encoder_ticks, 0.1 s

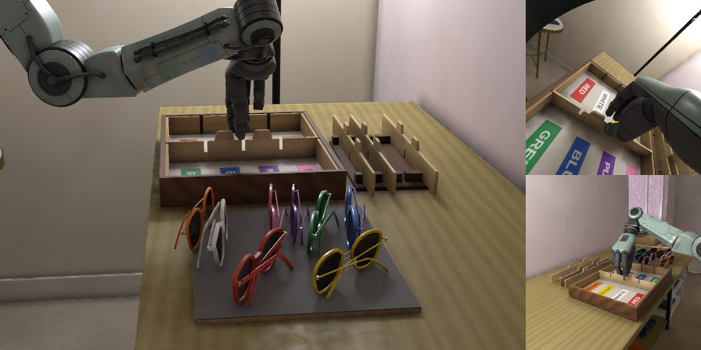R joints 15 27 86 45 -115 -82, 594 0 79, 0 7 -100, 6 100 7, 14, tips 20 40 149, 30 72 150, 8 73 150, -14 48 79. Torso joints 614. Base. Camera 426 -1301 467, 15 93 -35, 99 -16 0
2216,2350,3029,2559,744,1110,14,20,40,149,30,72,150,8,73,150,-14,48,79,614,0,0,2048

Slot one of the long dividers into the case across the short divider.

2216,2353,3038,2563,735,1119,13,20,39,149,30,72,150,8,73,150,-14,48,79,600,0,0,2048
